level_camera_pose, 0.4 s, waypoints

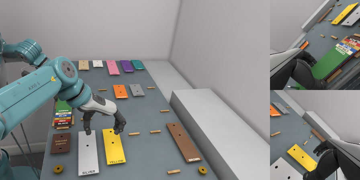R -56 408 421, 0 100 1, 97 0 25, 65, tips 15 7 124, 21 87 125, 4 87 125. L -250 473 670, 0 100 2, -97 1 -24, 57, tips 15 -12 125, 21 -84 125, 4 -84 126. Base. Camera 512, 5 52 85, 99 -10 0
R486602355500600501597500525065t500500500i500500500m500500500 L437618418500600502403501476057t500500500i500500500m500500500 B500500500

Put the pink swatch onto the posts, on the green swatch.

Ri500500501 L437615418500600502403501476066t500506500i500497500m500497500
